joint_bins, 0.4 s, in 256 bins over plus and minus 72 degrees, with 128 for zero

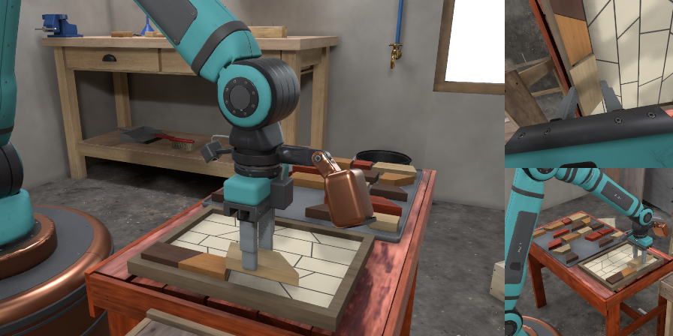R joints 7 19 113 0 48 -4, 735 -88 625, -1 0 -100, 6 100 0, 42. Camera 939 -603 926, -36 88 -30, 93 38 -1

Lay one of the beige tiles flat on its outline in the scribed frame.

128 130 129 128 125 128 74
